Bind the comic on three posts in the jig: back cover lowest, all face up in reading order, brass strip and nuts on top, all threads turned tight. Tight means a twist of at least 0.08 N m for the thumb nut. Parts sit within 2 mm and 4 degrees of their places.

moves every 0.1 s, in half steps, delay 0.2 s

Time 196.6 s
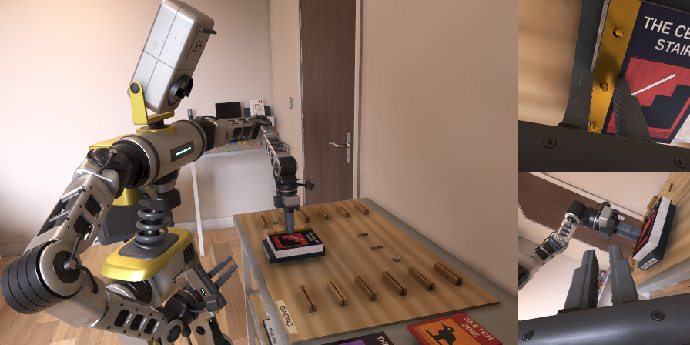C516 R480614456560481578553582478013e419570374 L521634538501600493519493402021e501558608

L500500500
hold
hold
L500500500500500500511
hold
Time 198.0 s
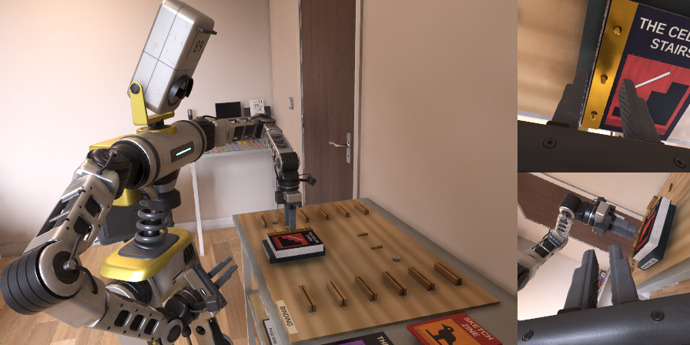C516 R480614456560481578553582478013e419570374 L522628539500600500523500403032e503556606

L531452510500468500500
L531452510500468500500
L531454510500470500500
L528458509500470500500
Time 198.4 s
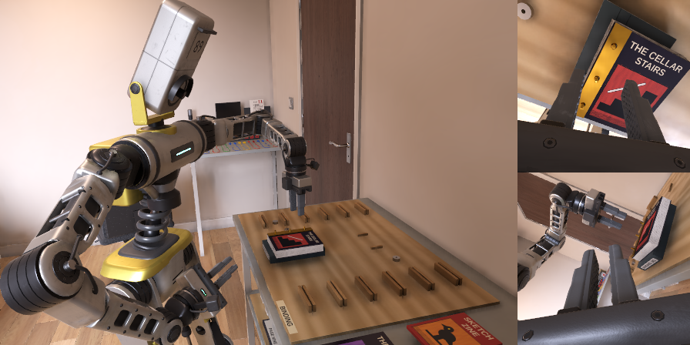C516 R480614456560481578553582478013e419570374 L528617541500600500544500410038e502553607

L523464506500476500500
L518474505500482500500
L509486503500490500500
hold
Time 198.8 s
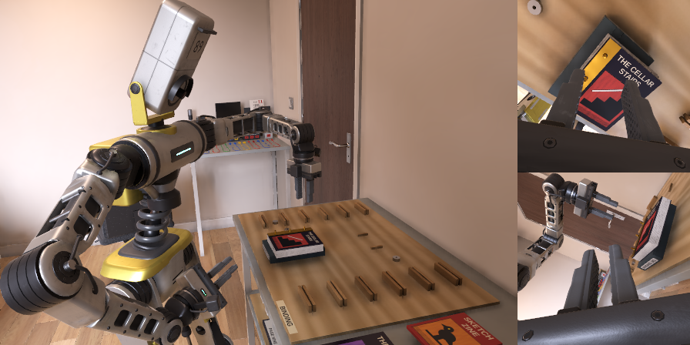C516 R480614456560481578553582478013e419570374 L535607543500600500563500423038e502550607

hold
B500500501
B500500510
B500500527
R501500502 B500500544
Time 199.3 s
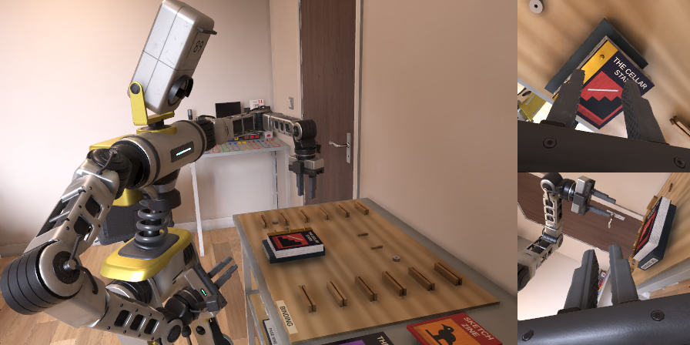C516 R480614456560481578553582479013e419570374 L536606543500600500566500425038e502550607

L499500503 B500500555
R501500502 L499500503 B500500559
B500500556
B500500547
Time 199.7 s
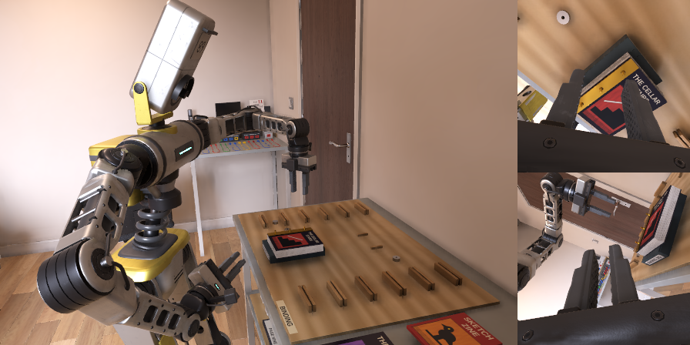C516 R486614465548481586556582486013e441570375 L529606559500600500576500435038e484550619

B500500531
B500500513
R499500498 L501500497
hold
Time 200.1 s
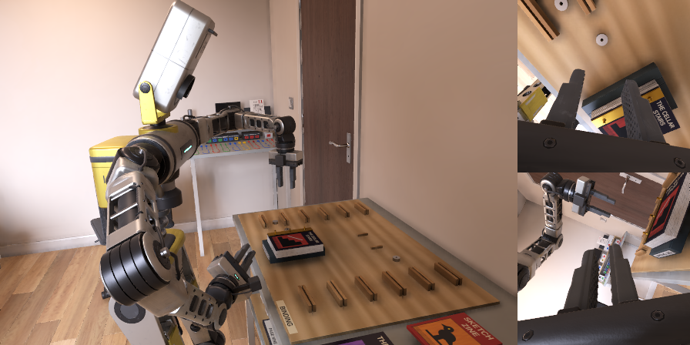C516 R490614473537481591557582493013e454570377 L521606572500600500583500445038e471550624

hold
hold
L500518500
L500540500
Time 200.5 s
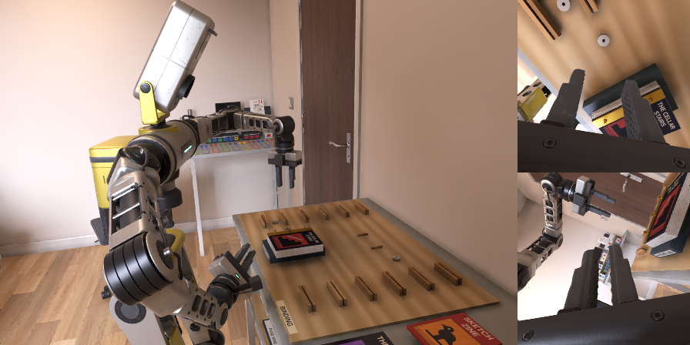C516 R490614473538481591557582493013e453570377 L521606571500600500583500444038e472550624

L500560500
L502574499
L502586499
L500588500
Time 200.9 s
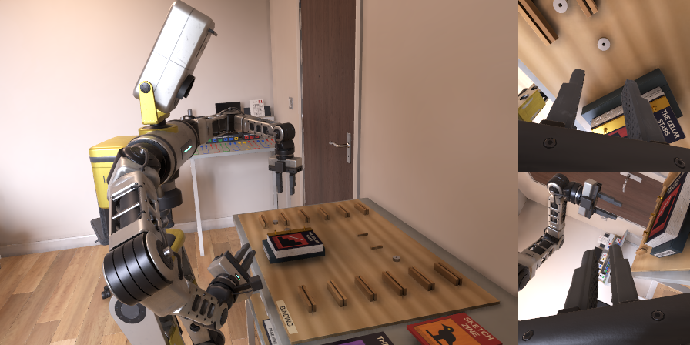C516 R490614473538481591557582493013e453570377 L521616571500600500583500444038e473554624

L500582500
L500572500
L500554500
L500534500
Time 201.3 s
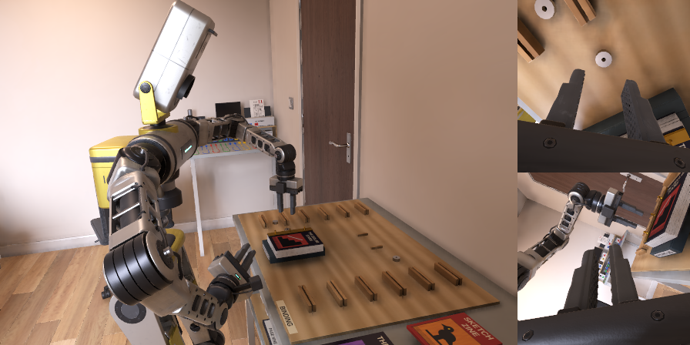C516 R490614473538481591557582493013e453570377 L521635571500600500583500444038e475559622

L500516500
L500504500
L500500500
hold
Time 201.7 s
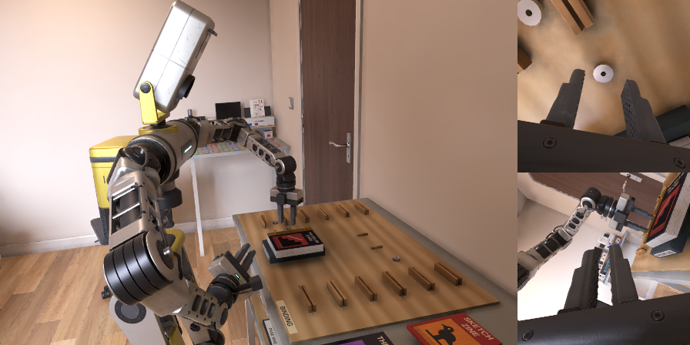C516 R490614473538481591557582493013e453570377 L521641571500600500583500444038e476561621

L500502500
L500516500e508500494
L498532501
L500534500
L500528500
L500516500
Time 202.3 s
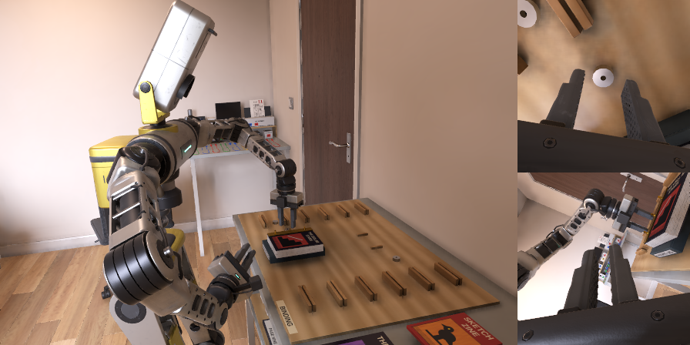C516 R490614473538481591557582493013e453570377 L521646571500600500583500444038e477562620

hold
hold
L500500500500500500462
hold
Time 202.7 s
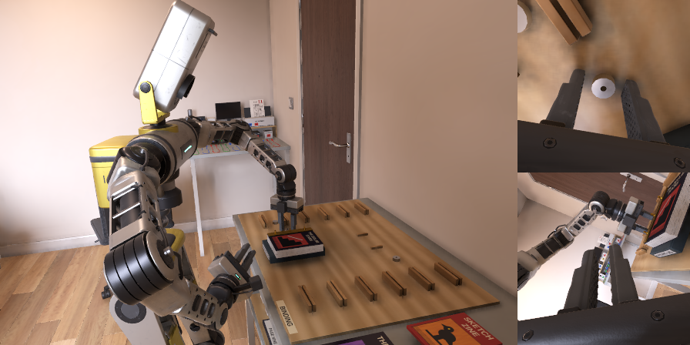C516 R490614473538481591557582493013e453570377 L521649571500600500583500444038e478563620

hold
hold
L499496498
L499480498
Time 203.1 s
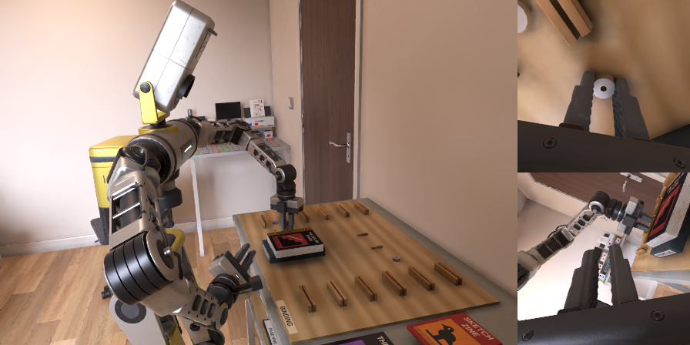C516 R490614473538481591557582493013e453570377 L521649571500600500583500444019e478563620

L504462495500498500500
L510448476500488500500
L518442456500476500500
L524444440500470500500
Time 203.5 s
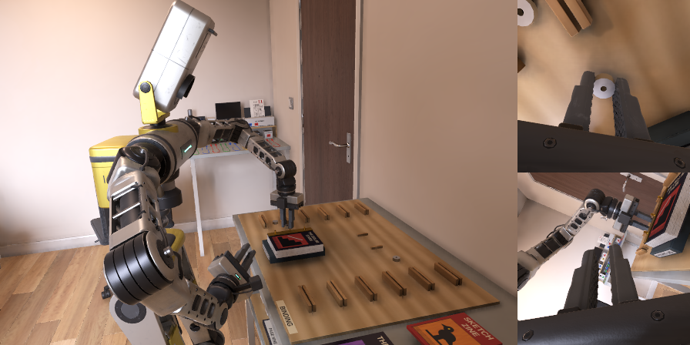C516 R490614473538481591557582493013e453570377 L522643570500600500584500446020e477561620

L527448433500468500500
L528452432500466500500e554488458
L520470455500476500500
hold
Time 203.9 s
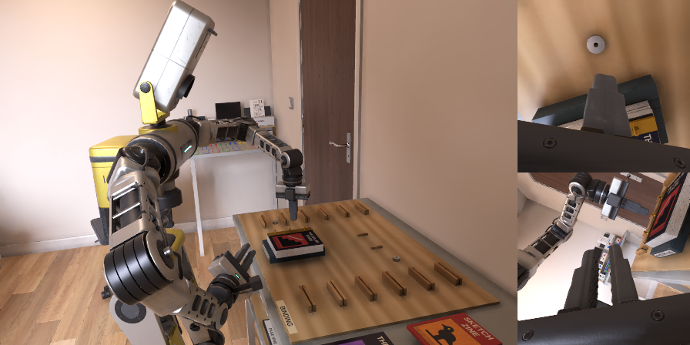C516 R490614473538481591557582493013e453570377 L528630555500600500595500470000e488559613

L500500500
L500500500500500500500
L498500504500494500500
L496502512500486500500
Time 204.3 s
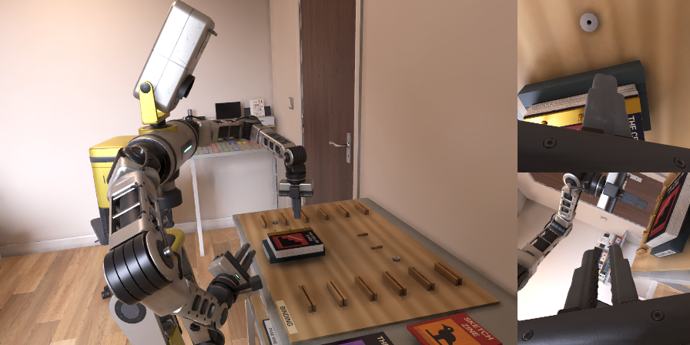C516 R490614473538481591557582493013e453570377 L529628553500600500597500474000e490558612

L493506522500478500500
L491508526500470500538
L489508530500466500500
L490510531500464500500
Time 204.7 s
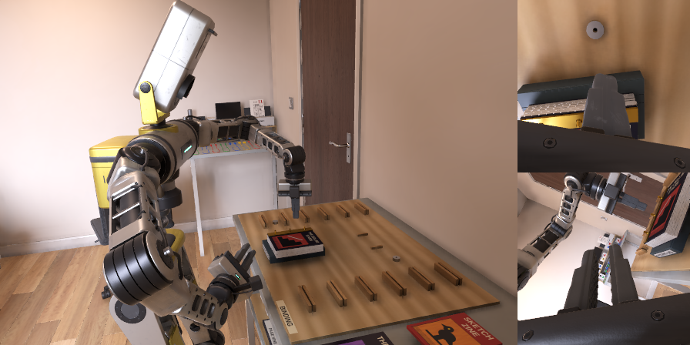C516 R490614473538481591557582493013e453570377 L527629557500600500599500490019e487558614

L490524531500466500500
L491542528500470500500
L494548519500480500500
L496544508500490500500
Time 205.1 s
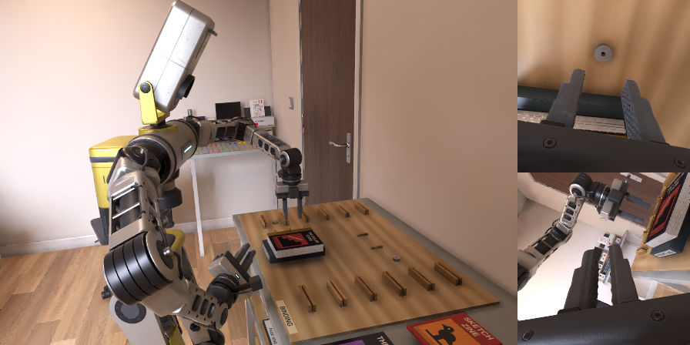C516 R490614473538481591557582493013e453570377 L525635563500600500599500515038e482560618

L498528501
L500512500
L500502500
hold
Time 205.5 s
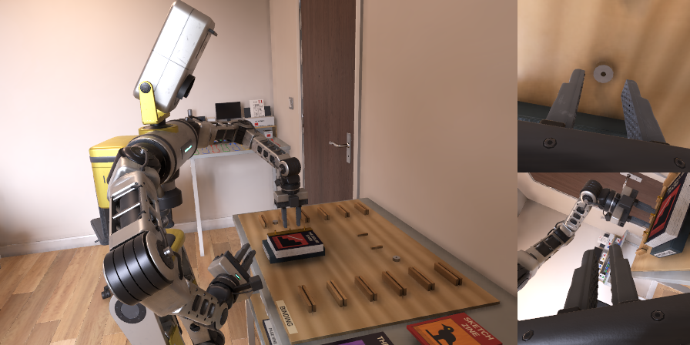C516 R490614473538481591557582493013e453570377 L525641564500600500598500520038e482562617

hold
L500510500
L500528500
L500536500
L502530499
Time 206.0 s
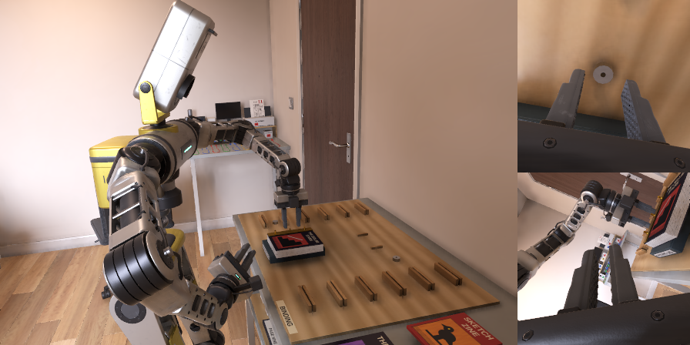C516 R490614473538481591557582493013e453570377 L525642564500600500598500520038e482563617

L500520500
hold
hold
L499500498500500500462
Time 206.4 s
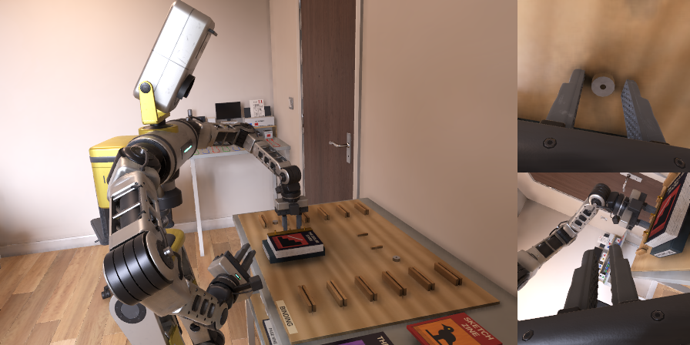C516 R490614473538481591557582493013e453570377 L525649564500600500598500520038e483565616

hold
hold
L500500500
hold
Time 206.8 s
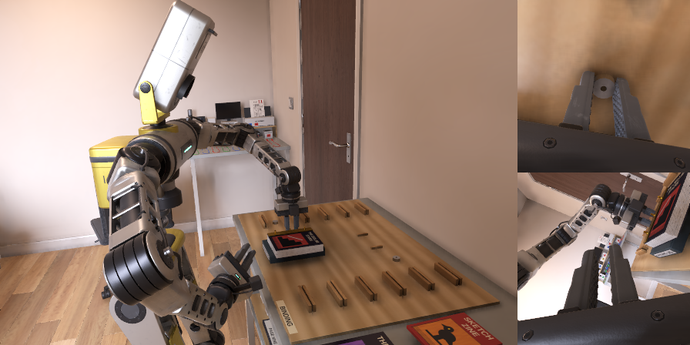C516 R490614473538481591557582493013e453570377 L524649564500600500598500520020e483565616

L500488500
L502470499
L505452487500492500500
L511442470500480500500e519478489
L516442457500472500500
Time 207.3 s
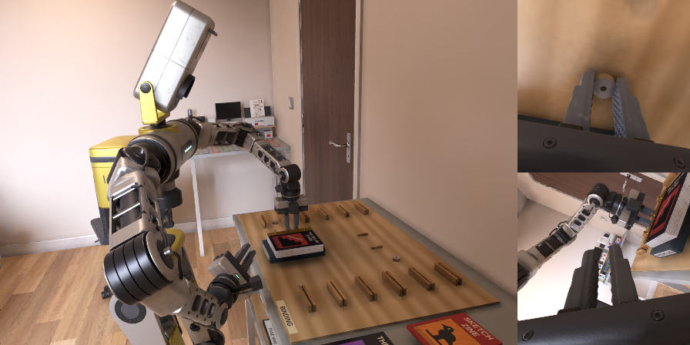C516 R490614473538481591557582493013e453570377 L525644564500600500598500520020e483564617

L519446450500468500500
L520450447500466500500
L521452446500466500500
L520454447498466501500
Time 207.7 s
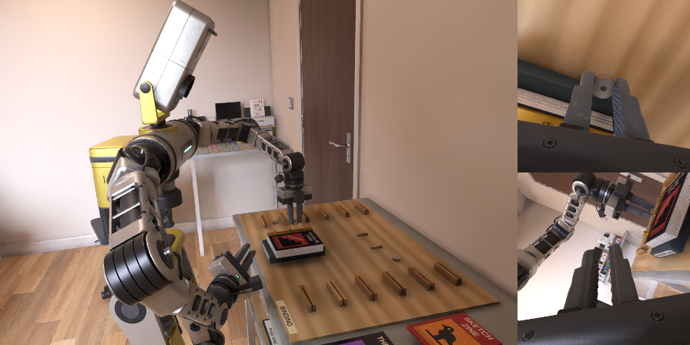C516 R490614473538481591557582493013e453570377 L528632554500600500591500541020e490560611

L517458451500468500500
L514472464500476500500
L510494479500486500500
L505506489
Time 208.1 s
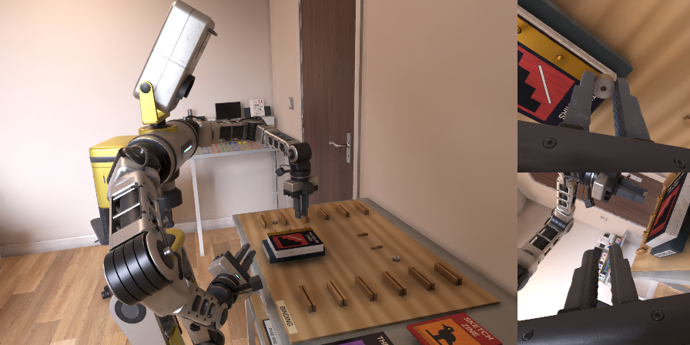C516 R490614473538481591557582493013e453570377 L532623544500600500580500560020e495559606

L501506494499498498500
hold
hold
L501502502
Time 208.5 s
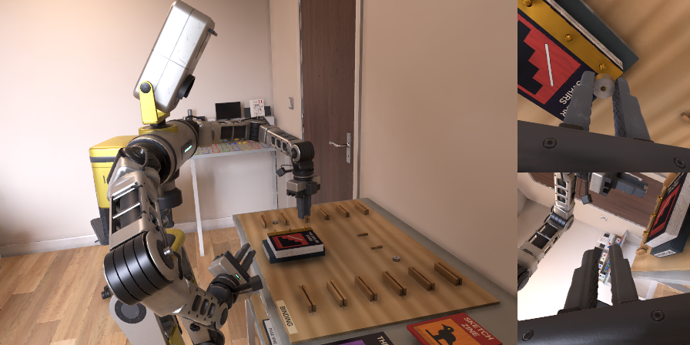C516 R490614473538481591557582493013e453570377 L533623541500600500576500566020e497559603

L501514502
L498528501
L498532501
L500530500
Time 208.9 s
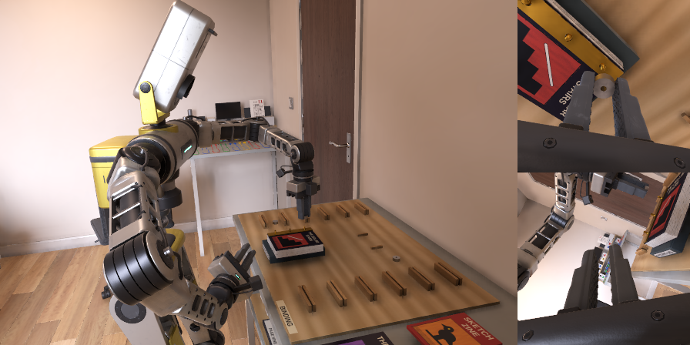C516 R490614473538481591557582493013e453570377 L533625541500600500576500566020e497560603

L500522500
L502514499
L500510500
L500510500
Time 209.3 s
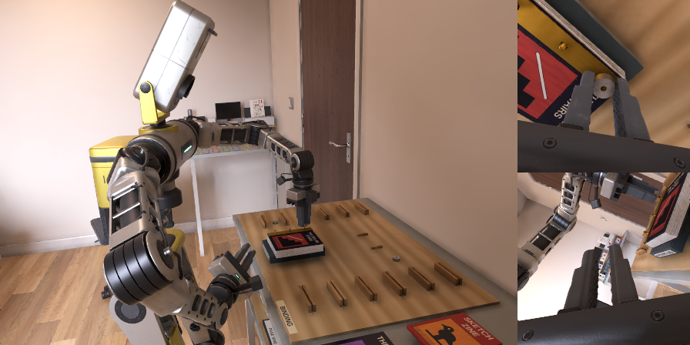C516 R490614473538481591557582493013e453570377 L533631541500600500576500565020e497562603

hold
hold
hold
L500500500501512502506
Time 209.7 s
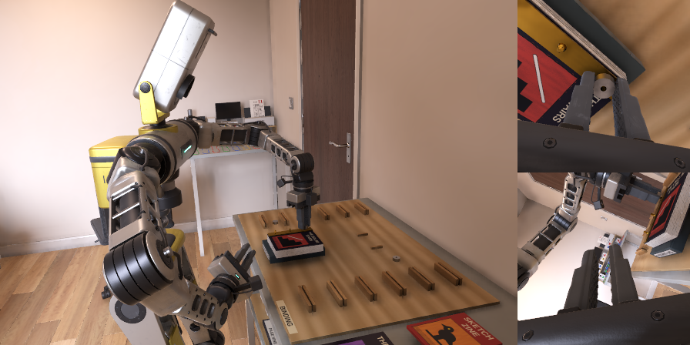C516 R490614473538481591557582493013e453570377 L533632541500600500576500565020e497563602

L500500500500530500500
L500500500500562500500
L500500500500590500500e505486497
L500500500500600500500
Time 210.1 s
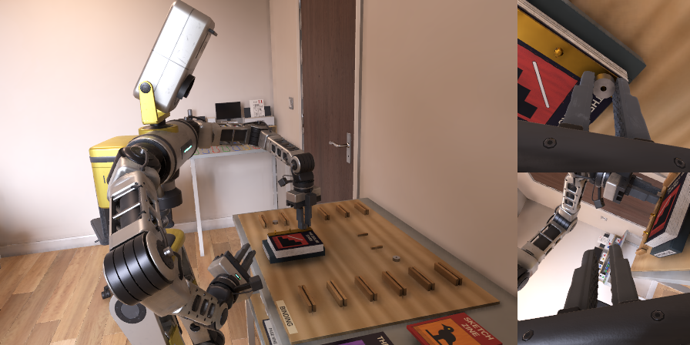C516 R490614473538481591557582493013e453570377 L533632541500600500590500544020e498563602

L500500500500602500500
L500500500500604500500
L500500500500604500500
L500500500500604500500
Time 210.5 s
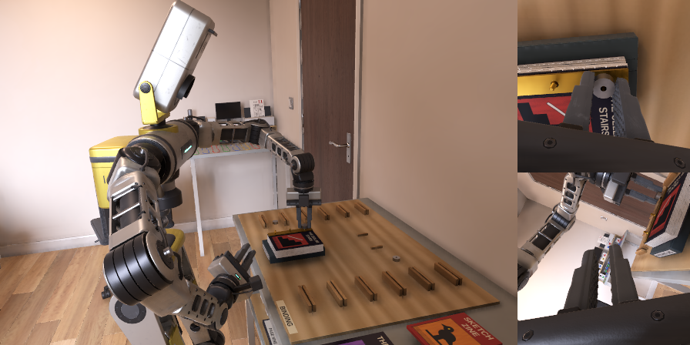C516 R490614473538481591557582493013e453570377 L533632541500600500595500469020e498561602

L500500500500604500500
L500500500500604500500
L500500500500604500500
L500500500500604500500e503488498
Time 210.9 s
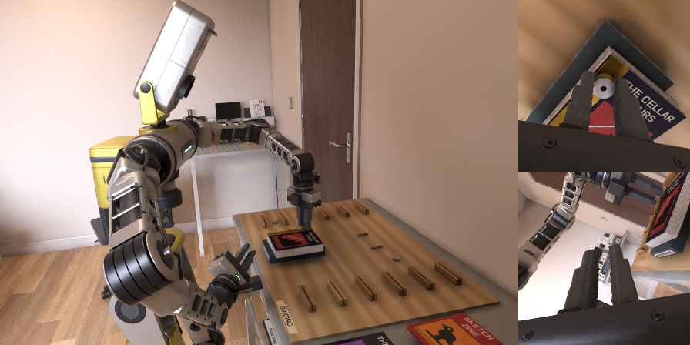C516 R490614473538481591557582493013e453570377 L533632541500600500545500411020e498560602

L500500500501604502500
L498500501502604499500
L498500501500596500500
L500500500500560500500
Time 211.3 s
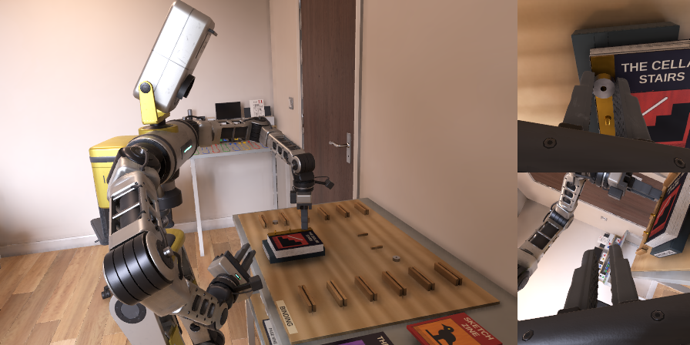C516 R490614473538481591557582493013e453570377 L533632541500600500478500402020e499558602

L500500500500514500510
L500500500500458500509
L500500500500412500500
L501500502500392500500
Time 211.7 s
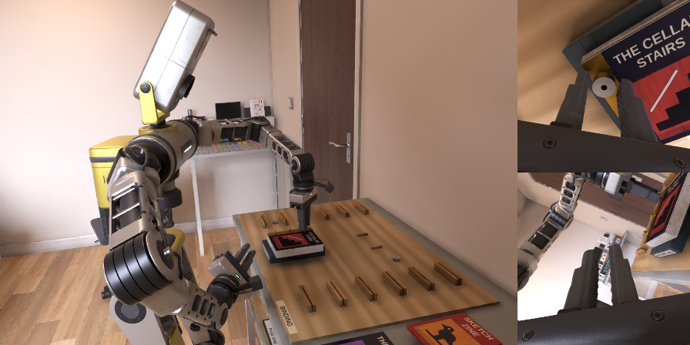C516 R490614473538481591557582493013e453570377 L533632541500600500457500410029e499558602

L500500500500390500500e500500500
L500500500500390500500
L500500500500390500500
L500500500500390500500
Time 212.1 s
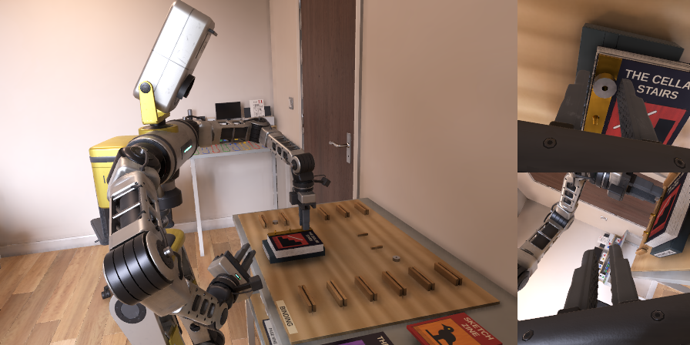C516 R490614473538481591557582493013e453570377 L533632541500600500537500407029e498559602

L500500500500390500500
L500500500500390500500
L500500500500390500500e500502500
L500500500500390500500
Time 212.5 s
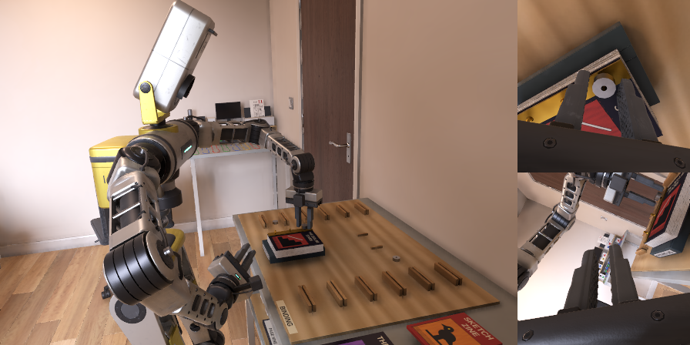C516 R490614473538481591557582493013e453570377 L533632541500600500594500465029e498561602

L500500500500390500500
L500500500500388500500
L500500500500388500500
L500500500500390500500
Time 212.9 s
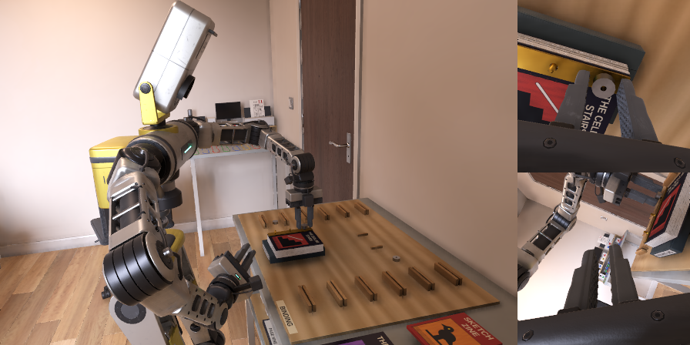C516 R490614473538481591557582493013e453570377 L533632541500600500593500537029e498562602

L500502500500390500500e498502501
L500500500500390500500
L500500500500390500500
L500500500500390500500
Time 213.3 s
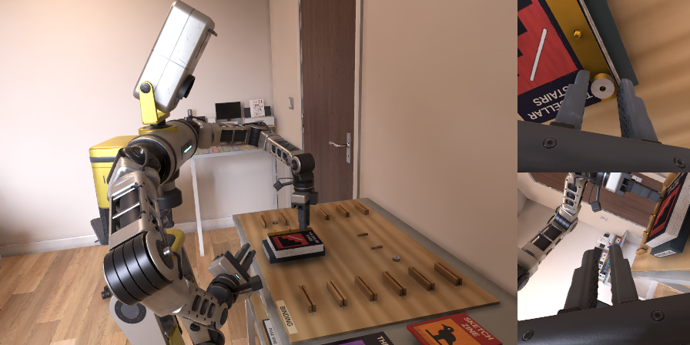C516 R490614473538481591557582493013e453570377 L533632541500600500525500597029e497563602

L500500500500390500500
L500500500500390500500
L500500500500398500500e500502500
L500500500500436500500
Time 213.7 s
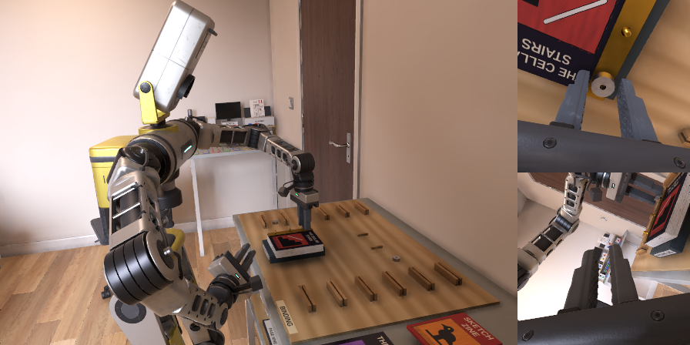C516 R490614473538481591557582493013e453570377 L533632541500600500445500583029e497566603

hold
L499500498500496500500
hold
hold
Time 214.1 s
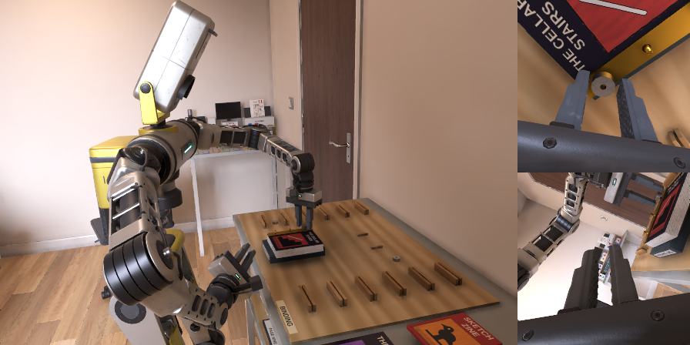C516 R490614473538481591557582493013e453570377 L533632541500600500424500564029e497566603

L500500500500548500487
L500500500500594500500
L500500500500608500500
L500500500500610500500
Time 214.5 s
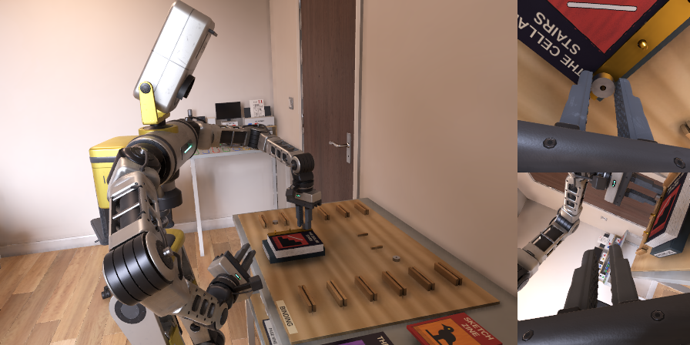C516 R490614473538481591557582493013e453570377 L533632541500600500441500581021e497566603

L500500500500612500500
L500500500500610500500e503490498
L500500500500610500500
L500500500500610500500
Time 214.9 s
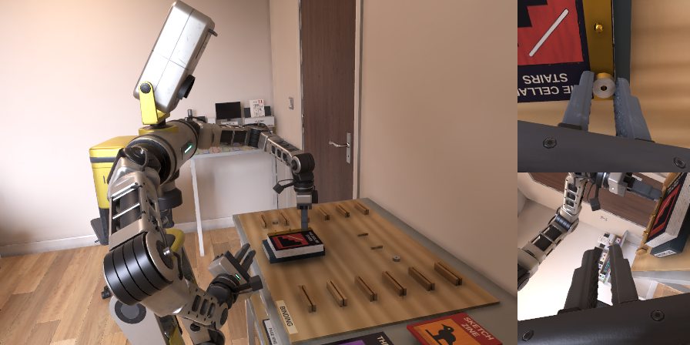C516 R490614473538481591557582493013e453570377 L533632541500600500520500598021e497564602

L500500500500610500500
L500500500500610500500e505486497
L500500500500612500500
L500500500500612500500
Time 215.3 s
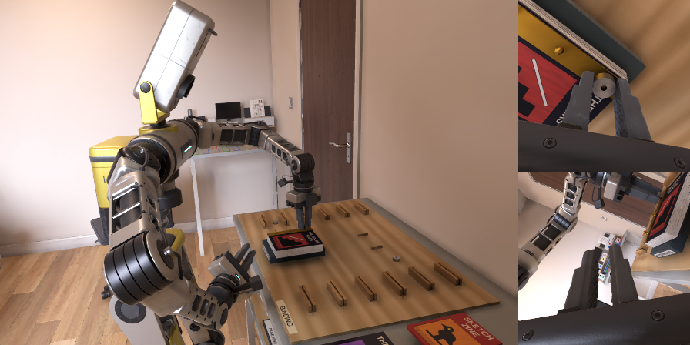C516 R490614473538481591557582493013e453570377 L533632541500600500591500542021e498562602

L498500501500610500500
L498500501500610500500
L498500501501610502500
L498500501503610501500
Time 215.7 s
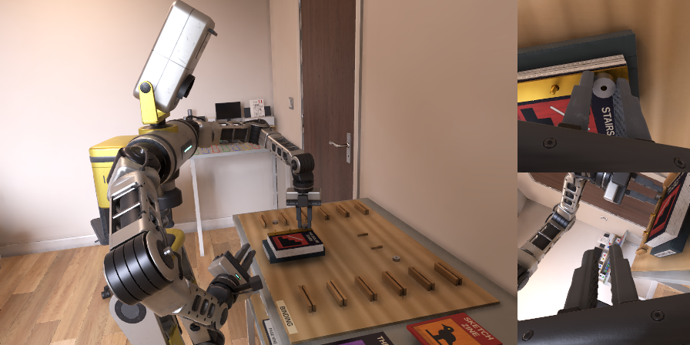C516 R490614473538481591557582493013e453570377 L533632541501600499592499460021e498561602

L498500501502610499500
L498500501500610500500
L501500502501610502500e503490498
L501500502501610502500
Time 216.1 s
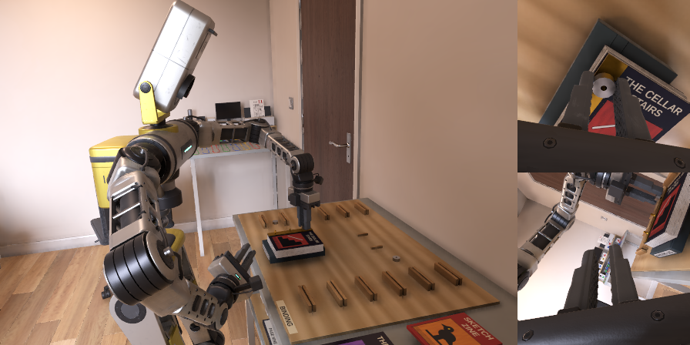C516 R490614473538481591557582493013e453570377 L533632541501600499532499405021e498560602

L501500502503610501500
L501500502502604499500
L501500502502564499500
L501500502500514500510
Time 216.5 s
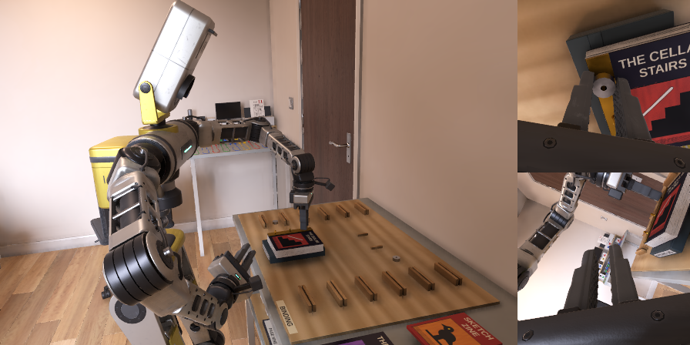C516 R490614473538481591557582493013e453570377 L533632541500600500462500408021e499559602

L501500502500458500508
L500500500502412499500e500500500
L499500498502394499500
L499500498500390500500
